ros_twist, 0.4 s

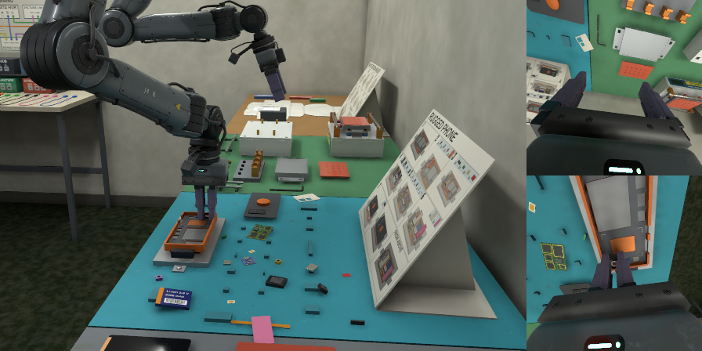R 129 -96 41, 0 0 -100, -100 0 0, 14. L 276 249 260, 34 0 -94, 0 100 0, 94. Base. Camera 324 -1087 458, -7 95 -31, 100 7 1

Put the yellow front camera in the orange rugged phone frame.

right_twist: {linear: {x: -0.012, y: 0.001, z: 0.031}, angular: {x: 0.00, y: 0.03, z: 0.00}}
right_gripper: {position: 0.014}
left_twist: {linear: {x: 0.000, y: 0.000, z: 0.000}, angular: {x: 0.00, y: 0.00, z: 0.00}}
left_gripper: {position: 0.094}
cmd_vel: {linear: {x: 0.000, y: 0.000}, angular: {z: 0.000}}
